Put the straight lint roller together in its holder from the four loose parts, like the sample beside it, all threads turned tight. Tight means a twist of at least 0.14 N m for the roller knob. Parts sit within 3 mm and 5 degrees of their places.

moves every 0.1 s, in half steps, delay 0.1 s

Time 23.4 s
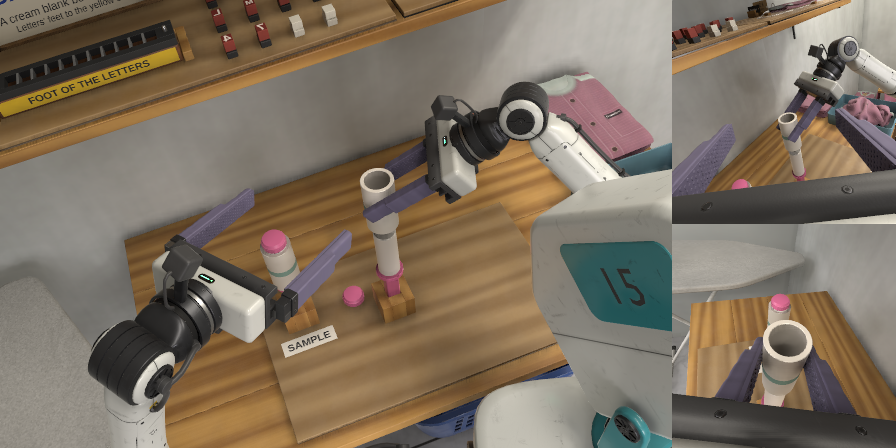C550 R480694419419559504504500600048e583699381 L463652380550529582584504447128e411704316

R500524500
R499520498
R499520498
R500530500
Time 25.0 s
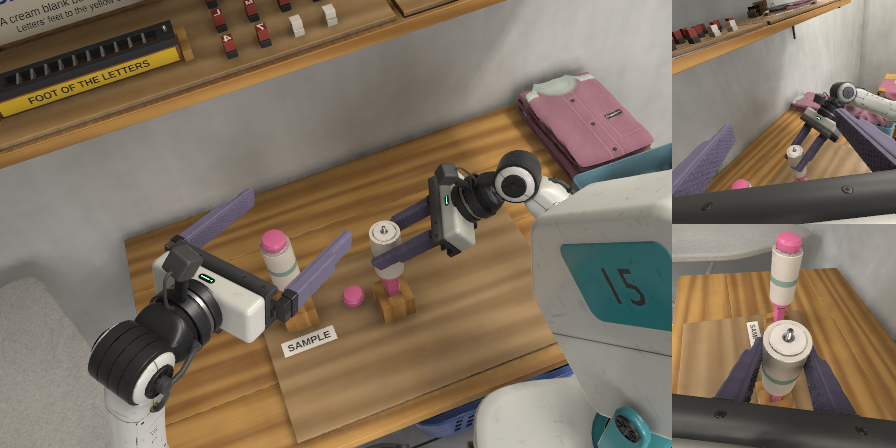C550 R480724419419559504504500600048e588721377 L463652380550529582584504447128e411704316

hold
hold
hold
hold
hold
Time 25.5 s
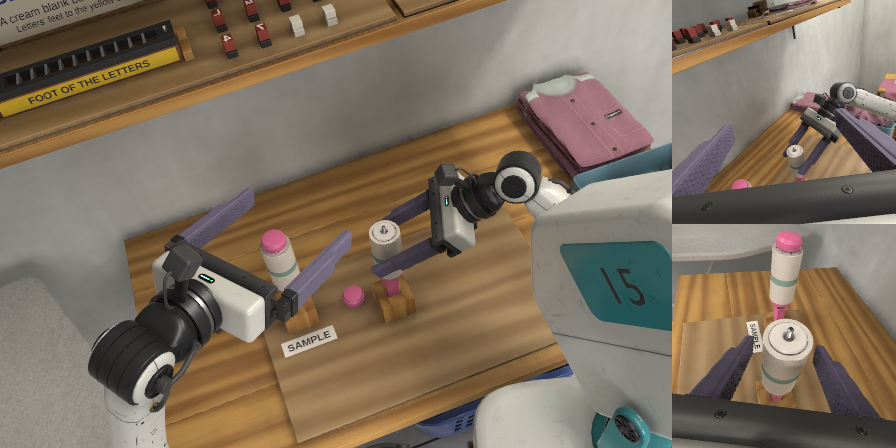C550 R481724419419559504504500600076e588721377 L463652380550529582584504447128e411705316

R502498499 L500502500500500500460
R523500500500502500500e524506504 L500516508495494497460
R549504498499504498500 L499536519489488497460
R574508496499504498500 L500554529482482495460
R590508493500506500500 L499566534477476492465
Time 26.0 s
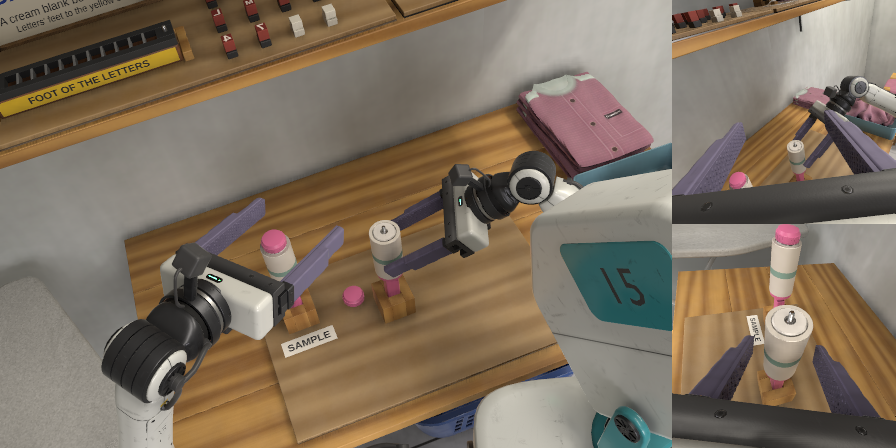C550 R488725418420559505507500600076e592723377 L463657383546533583588500452090e411706316

R595510492500506500500 L497570534475472493500
R599510491499506498500 L497568532475472493500
R597510489498506499500 L496564530475472493500
R595508490498504499500 L496562528475474493500
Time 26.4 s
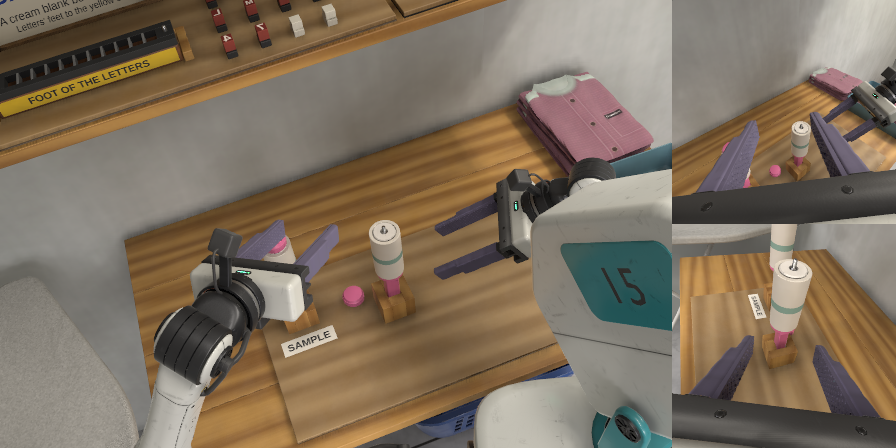C550 R509727417420560510512499599076e608731375 L462672390531546583595487472066e412708315

R579508492499504498500 L496558528475474493500
R557506494 L495556526475472493500
R530502498 L494554524475472493500
R510500499 L494552524474474491500
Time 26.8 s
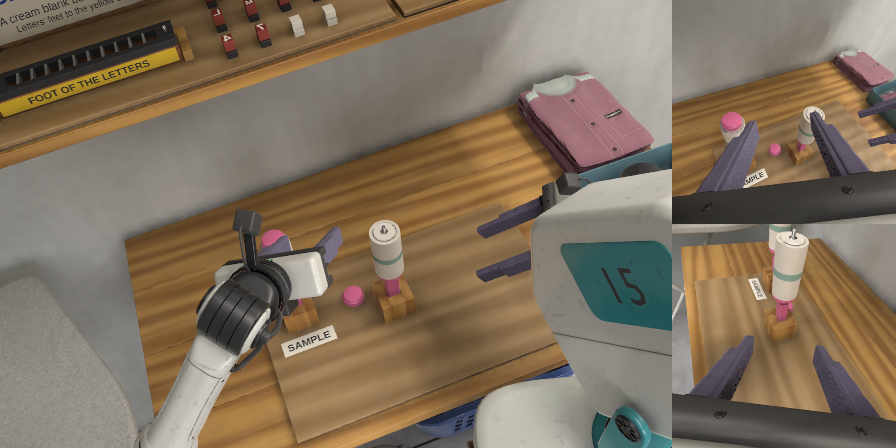C550 R524728415421560512515500599076e621736370 L461685396517560578597478495066e411702314

L493552525474474491500
L492552523475472493500
L494550523475472493500
L496548522475474493500
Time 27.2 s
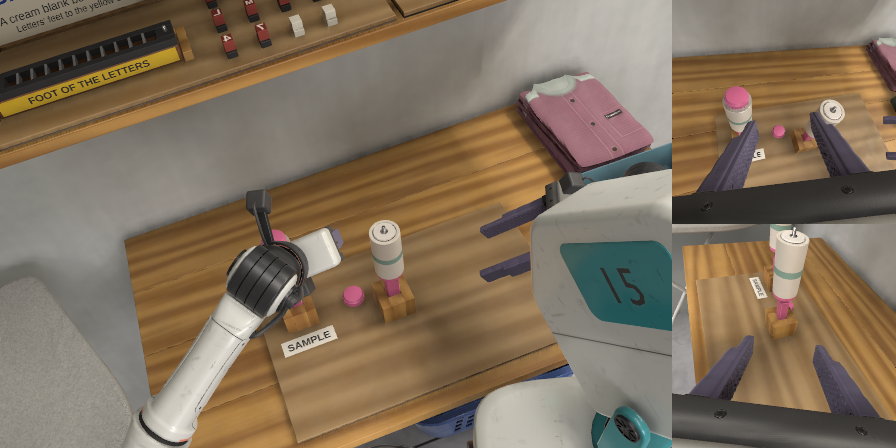C550 R524728415421560512514500599076e621736370 L460696402507574567594474520066e410690313

L495550520477474492500
L495550520477474492500
L494550523474474491500e518434528
L496550524474472491500e521440538
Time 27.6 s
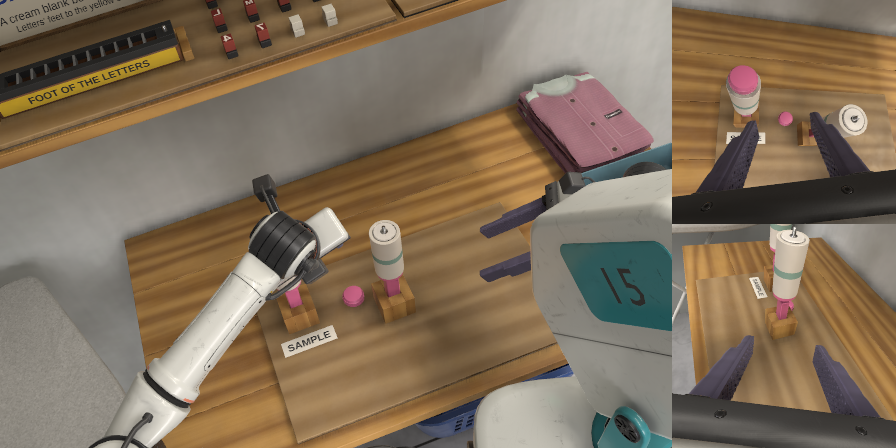C550 R524728415421560512514500599076e621736370 L459706406500583555588474540066e412674315

L496554524477472492500e525446543
L498554523477474492500
L498556523477474492500
L501560525475474493500
